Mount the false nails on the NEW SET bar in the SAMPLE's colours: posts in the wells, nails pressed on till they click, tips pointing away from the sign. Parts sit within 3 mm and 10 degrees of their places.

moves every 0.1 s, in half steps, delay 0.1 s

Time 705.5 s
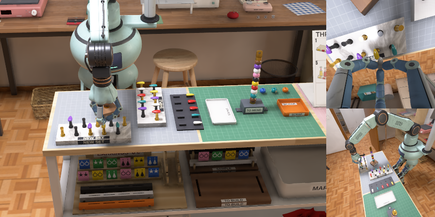C532 R448715573501600500581500441011t500485633i511506633m489505632e441614650

R410502502500474500500
R420506504500478500500
R440512503500484500500
R458516501500490502500
R478518500500494502500
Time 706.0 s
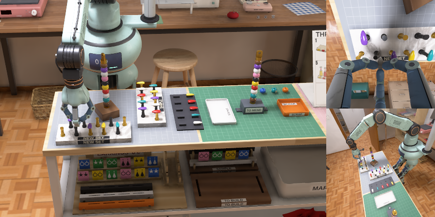C532 R428718573501600500590500457011t500485633i511506633m489505632e431615650

R494520500
R500516500
R500512500
Ri496495496m501500499
hold
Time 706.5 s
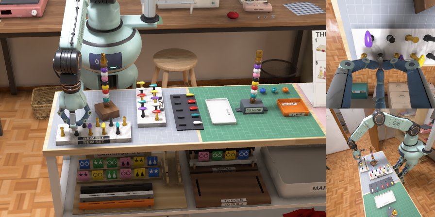C532 R427721573500600500591500458011t500485633i511506633m489505632e431617649

hold
R500504502
R500508502
R500510500
R500508500
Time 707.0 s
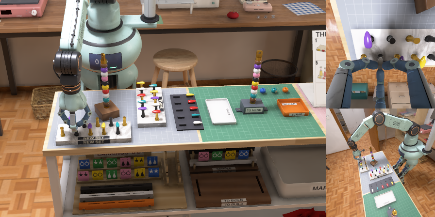C532 R427723573500600500591500458011t500485633i511506633m489506632e431618648

hold
hold
R500502500t500503498i498497498m501500500
R500504500t500501500i500499500m501500500
Rt500498500i502501500m498501500
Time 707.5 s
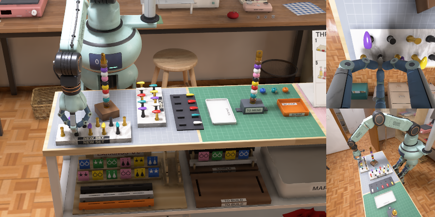C532 R427723573500600500591500458011t500485633i511507633m489506632e431618648

Rt500495500i504502500m496502500
Rt500495500i504502500m495503500
R500500500t500496500m496502500
R500492500t500499500i503502500
R500488500m499501501
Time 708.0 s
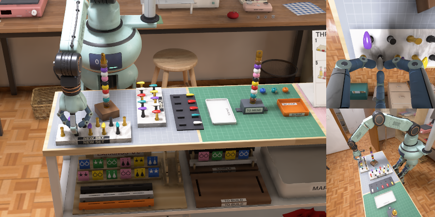C532 R427723573500600500591500458021t500480633i515509633m484508632e431618648

R498488504t500501500m499501501
R498492510i501500500
R498496508
hold
hold
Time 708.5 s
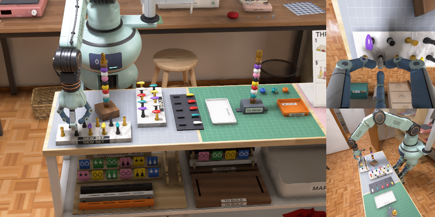C532 R427721575500600500591500458023t500481633i517510633m483509632e431615650

hold
R500498500t500505500i496498500m504498500
R502494500
Rt500505500i496498500m504498500
Rt500504500i496497500m504498500
Rt500504500i496497500m504498500
Rt500504500i496497500m504498500
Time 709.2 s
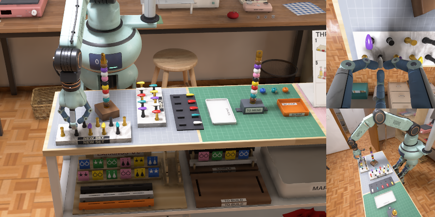C532 R427720575500600500591500458011t500487633i512507633m488507633e431615650

R500502500t500504500i495498500m504497500
R500504500t500505500i495498500m504497500
R500510500t500505500i495498500m504497500
R500514500t500501499i499499499m501500499
R500516500t500503498i496497497m504498497
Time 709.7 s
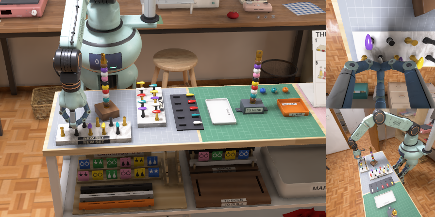C532 R427721574500600500591500458000t500493633i507504634m493504633e431616649

R500522500500500500500t500510493i486492488m514492489
R500526500t500518486i478487477m523487478
R500530502t500521482i474484470m527484471
Ri474485472
R500524502t500519484m525485473
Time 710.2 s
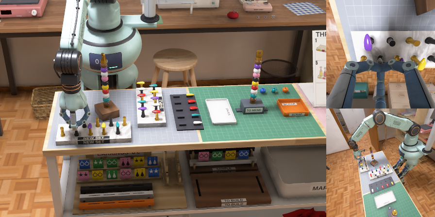C532 R427723574500600499591500458000t500494630i506504631m494504630e431616649

R500512502
R500502502
R500500500
Rt500520483
hold
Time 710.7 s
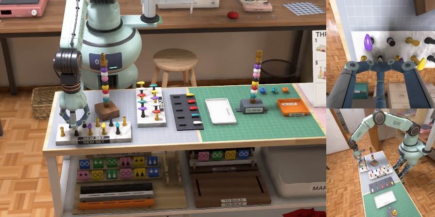C532 R427722574500600500591500458000t500494631i505503631m494503631e431616649

hold
R500496500t500516485i478487475m522487476
R500488500t500503494i492495489m509495489
R502478500t500486500i510506499m490506499
R508474502500502500500t500480502i517510501m483510501
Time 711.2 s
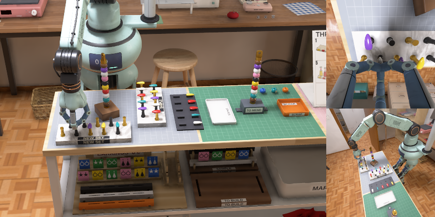C532 R427720574500600500591500458000t500493630i506503630m494503630e431615650

R530476503500508500500i516510503m484510504
R556482501500514500500
R582490504500522500500
R600496508500528500500t500499500m498501500
R604498518500532500500
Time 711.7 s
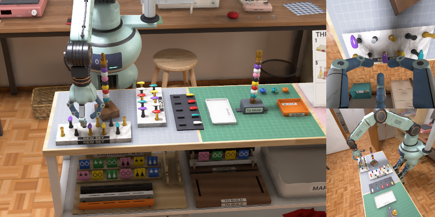C532 R442715575500600500584500446035t500474633i522513633m478513633e440611652

R601500530500534500500
R595500538500536500500
R591500542500536500500
R585500542500536500500
R583500544500538498500
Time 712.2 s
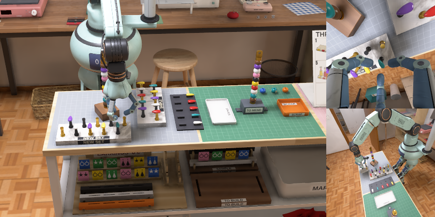C532 R469715585499600500561500421036t500474633i522513633m477513632e453606656

R581500546500538498500
R577500546500536500500
R577500544500536500500
R577500546500536500500
R577500548500538500500
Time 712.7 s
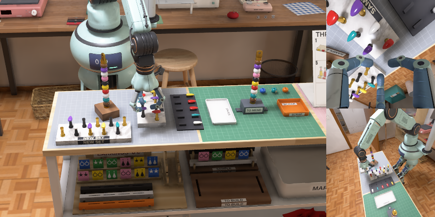C532 R491715597500600500530500405036t500474633i522513633m477513632e464602662

R577500550500536500500
R579500554500538498500
R579500556500538498500
R575500564500536500500
R573500570500536500500
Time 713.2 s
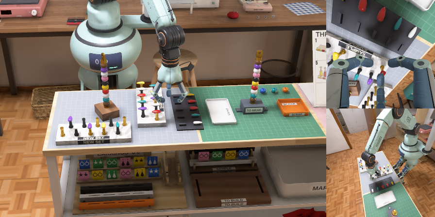C532 R512715612500600499495499400036t500474633i522513633m477513632e474599670

R564504575500534500500
R556510579500530500500
R543522567500526498500
R531538549502520498500
R517548528502514500500
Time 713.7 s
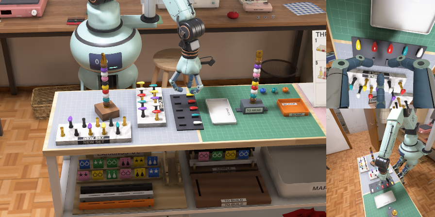C532 R528719632500600499467499406036t500474633i522513633m477513632e482598676

R508550514500512500500
R502538504
R500526502
R500516500
R500512500
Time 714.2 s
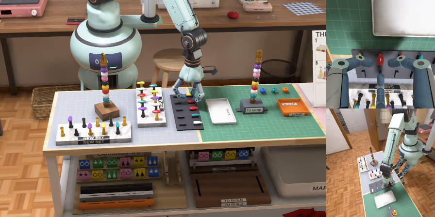C532 R529729635500600500460500408036t500474633i522513633m477513632e486604674

hold
hold
hold
R498508498500502500500t500506500i496497500m504498500
R498516498500504500500
